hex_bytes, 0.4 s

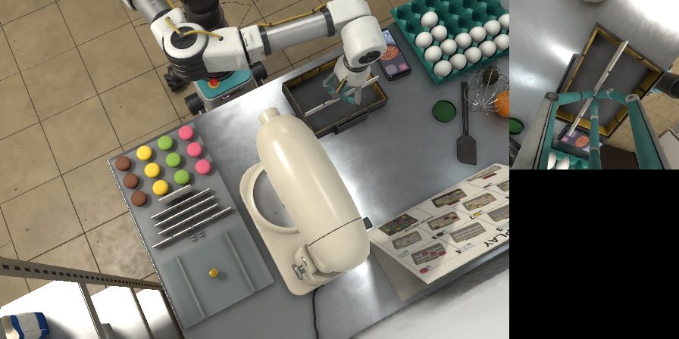R 199 1113 537, 0 100 7, -46 -7 89, 0, tips 0 -7 198, 4 3 199, -4 3 199. Base. Camera 1189, -3 96 28, 100 3 0

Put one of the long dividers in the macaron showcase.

82A7FD848800800800DEF800800800800800800800800800800800800
